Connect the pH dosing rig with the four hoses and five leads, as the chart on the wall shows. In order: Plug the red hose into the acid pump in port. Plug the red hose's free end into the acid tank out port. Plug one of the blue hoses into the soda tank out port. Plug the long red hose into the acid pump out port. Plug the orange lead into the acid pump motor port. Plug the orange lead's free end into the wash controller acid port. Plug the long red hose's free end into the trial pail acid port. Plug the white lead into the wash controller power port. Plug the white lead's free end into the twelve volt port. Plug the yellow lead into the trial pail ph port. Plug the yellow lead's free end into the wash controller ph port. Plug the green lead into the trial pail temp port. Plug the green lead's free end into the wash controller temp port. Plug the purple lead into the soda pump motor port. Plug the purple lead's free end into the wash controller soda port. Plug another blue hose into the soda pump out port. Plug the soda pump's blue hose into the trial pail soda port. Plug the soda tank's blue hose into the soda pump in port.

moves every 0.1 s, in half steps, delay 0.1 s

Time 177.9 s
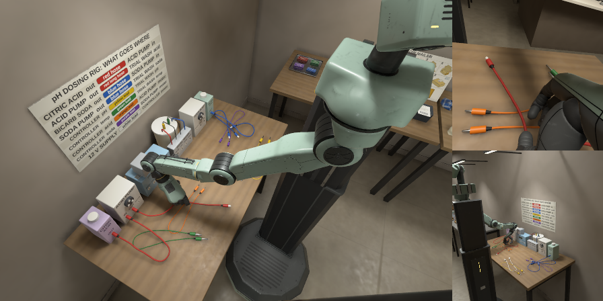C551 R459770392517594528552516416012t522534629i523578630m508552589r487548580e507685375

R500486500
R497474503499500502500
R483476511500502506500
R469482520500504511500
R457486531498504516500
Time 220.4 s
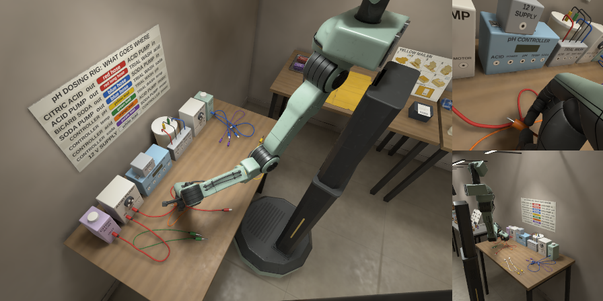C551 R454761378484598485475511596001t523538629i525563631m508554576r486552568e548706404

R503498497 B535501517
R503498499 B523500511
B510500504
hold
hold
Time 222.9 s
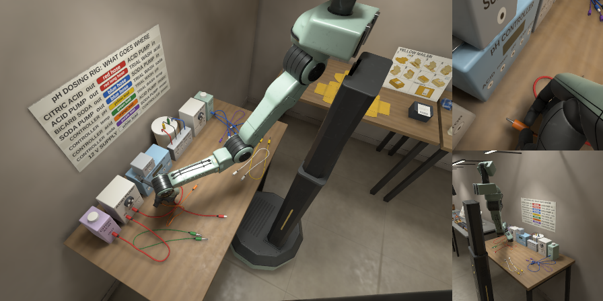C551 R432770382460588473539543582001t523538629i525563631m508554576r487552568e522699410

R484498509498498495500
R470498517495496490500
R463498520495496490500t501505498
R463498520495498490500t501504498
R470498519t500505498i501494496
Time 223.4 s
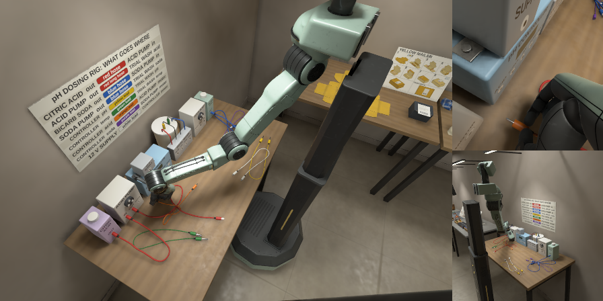C551 R427770385466589470540542581001t523538629i525563631m508554576r487552568e515694411

R478498513t500506498
R489498507t500505498r500500499
R497498503500500500500t500504498i501495497
Rr499500500
R500500500r500500501
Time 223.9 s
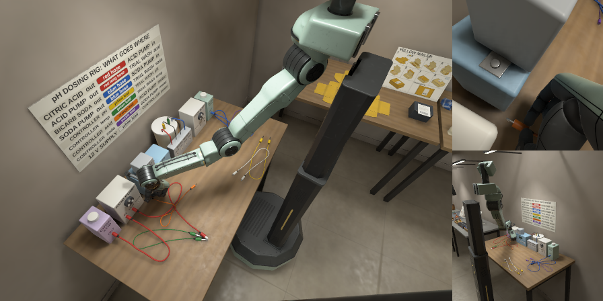C551 R422769388469590469541542581001t523538629i525563631m508554576r487552567e509689411

hold
hold
hold
R501500498
hold
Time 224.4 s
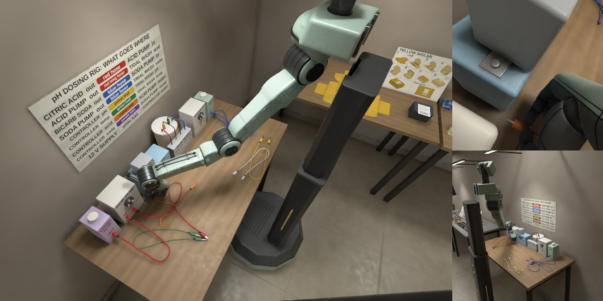C551 R422769388469590469541542581001t523538629i525563631m508554576r486552568e508689411

hold
hold
hold
hold
hold
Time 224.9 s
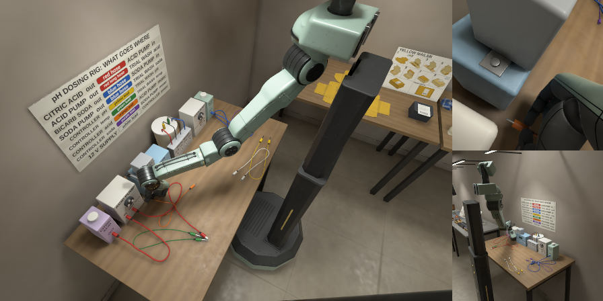C551 R422769388469590469541542581001t523538629i525563631m508554576r486552568e508689411

hold
R499500504
R495500507
R489498507
R486498508
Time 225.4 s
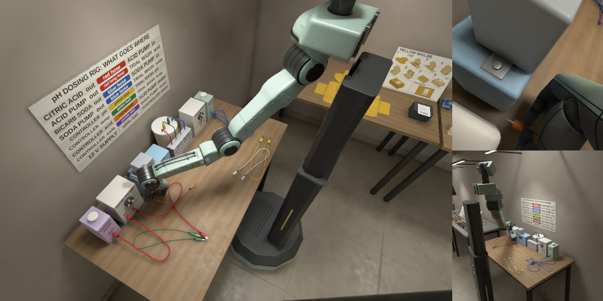C551 R421770389469590469541542581001t523538629i525563631m508554576r486552568e508689411

R490498505
hold
hold
R502500501
hold
hold
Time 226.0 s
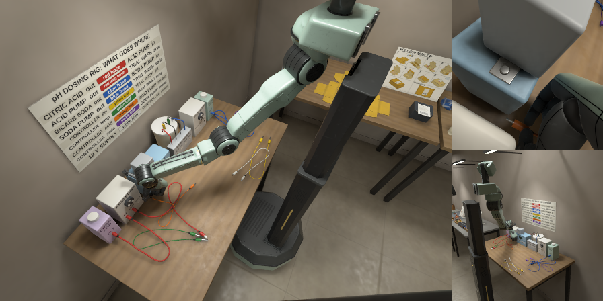C551 R419769389469590469541542581001t523538629i525563631m508554576r486552568e506687411

Rt501507497i502493495m500499501
Rt501510496i502490493
R497500503500502504500
R492500505504504508500t501511496i502489493m500501499
R490498505505504510500r500500499
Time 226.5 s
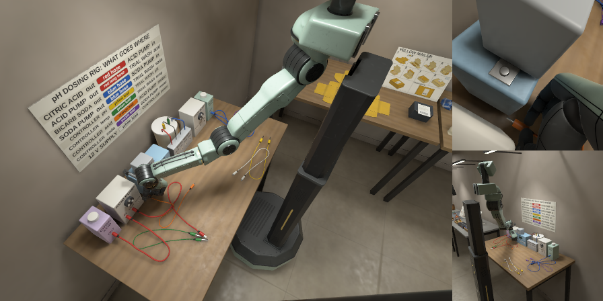C551 R418769390466589470541542581001t523538629i525563631m508554577r486552568e507688411

R488496504505504510500
R490498503505506510500
R490496505505506510500
R490498505504504508500
R490498505503502503500
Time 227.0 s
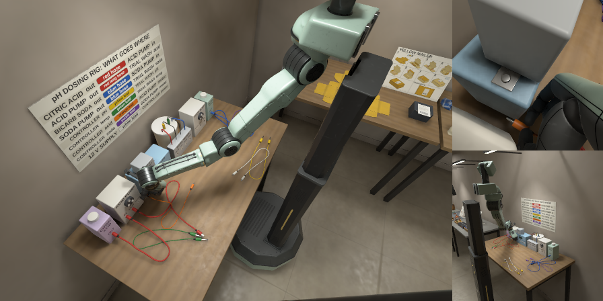C551 R415769391457587475540543581001t523538629i525563631m508554576r486552567e508689411

R490498505
R490496505
R492498504
R495498502501500503500t501514494i503487491
Rt501516493i503485490
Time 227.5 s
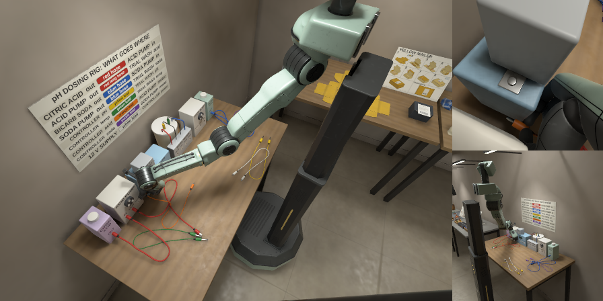C551 R413768392456587477541542581001t523539629i525563631m508554576r486552567e506687410

Rt502518491i504483488
R497498501t502519490i504482487
R514498492t502518491i504482488
R533498480t501516492i503484489
R550500469t501513494i503487491m500500499
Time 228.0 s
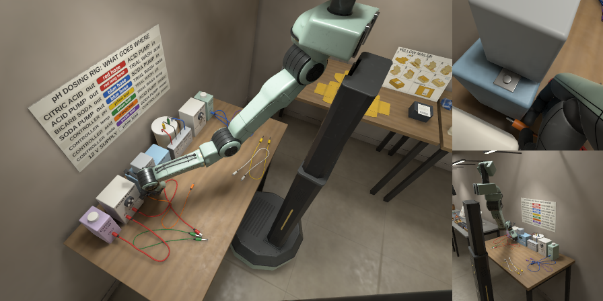C551 R415768391456587477540542581001t523539629i525563631m508554576r486552567e508689410

R554500463t500510496i502489493
R547502454499498497500
R533504446498498495500t501511495i502488492
R517504444496498494500t501510496i500490493
R506502451496496492500t501506497i500493495
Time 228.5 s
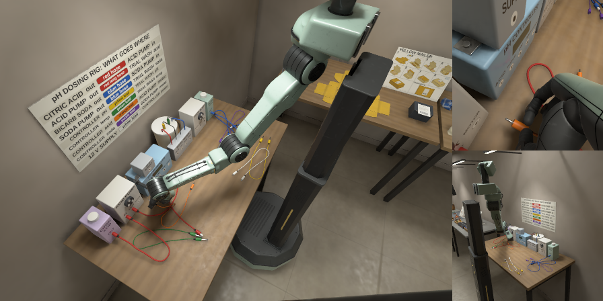C551 R427768378458587476540542581001t523539629i526563631m508554575r486552567e517694407

R502500471
Rt500505498i499494496m500500501
R502500501t501505498
hold
Rr500500501
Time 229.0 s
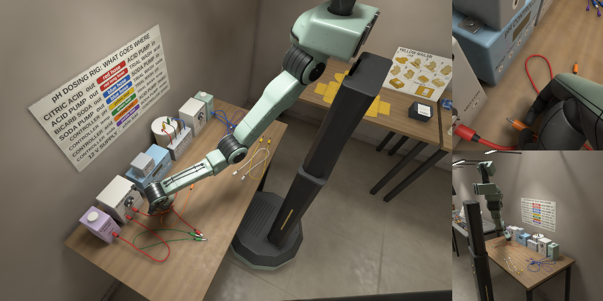C551 R428769373460588474540542581001t523538629i525563631m508554576r486552567e515691403

hold
hold
R499500502
hold
hold
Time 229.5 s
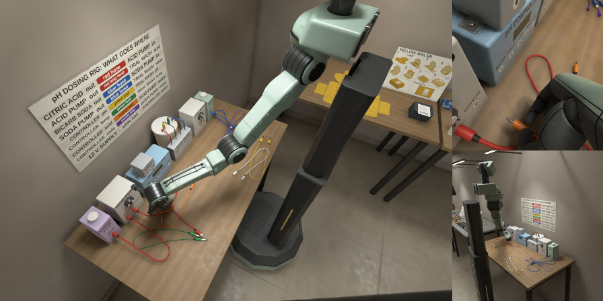C551 R428769373460588474540542581001t523538629i525563631m508554576r486552568e515691403

hold
R499500502
R499500504 B500500502
R498500506500502500500 B500500505
R498500506 B500500508
R497500509500502500500 B500500510
R496500516500502500500 B500500511
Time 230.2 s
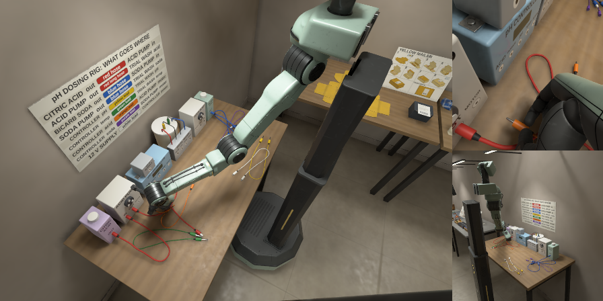C551 R428769372461588474540542581001t523538629i525563631m508554576r486552568e514691403

R495500519500504500500 B500500513
R493500525500504500500 B500500515
R491498529500506500500 B500500517
R490500533500506500500 B500500519
R489500534500506500500 B500500520
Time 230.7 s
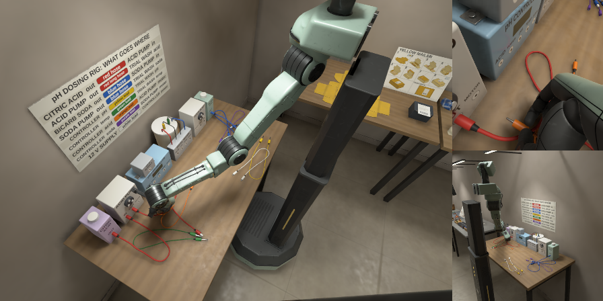C551 R429769370461588473539542582001t523538629i525563631m508554576r486552568e515692402

R488500538500508500500 B500500521
R486500544500508500500 B500500522
R483498545501508503500 B500500522
R483498547501508503500 B500500523
R484500548500510500500 B500500523
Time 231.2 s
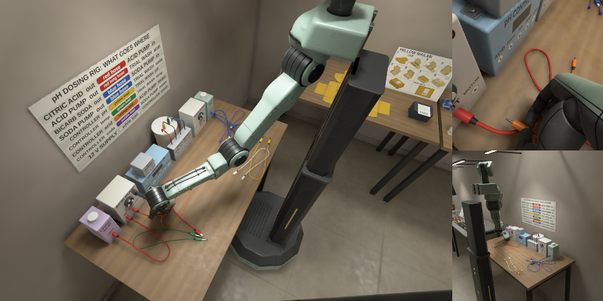C551 R430769368461588472537542582001t523538629i525563631m508554576r486552568e516693401

R486502550500510500500 B500500523
R484500549500508500500 B500500523
R484500549500508500500 B500500522
R484498549500510500500 B500500521
R484500549502510501500 B500500520
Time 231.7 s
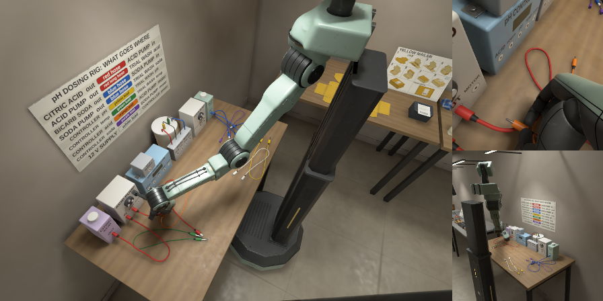C551 R430769367461588472537543582001t523538629i525563631m508554576r486552568e517695400

R483500547502508501500 B500500519
R486500544500508500500 B500500518
R487500540500508500500 B500500516
R488500538500508500500 B500500514
R489500536500506500500 B500500512
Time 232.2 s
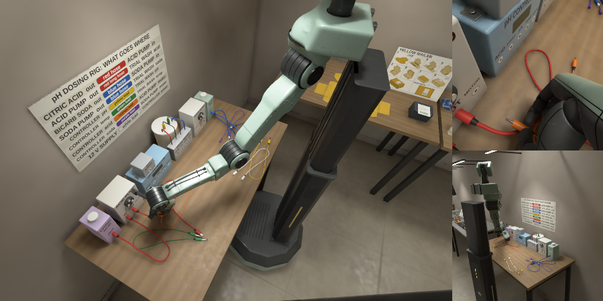C551 R429769368461588473538543582001t523538629i525563631m508554576r486552568e517696400

R490500533500506500500 B500500511
R492500527 B500500508
R492498521502504501500 B500500506
R493498519502504501500 B500500504
R494500515500504500500
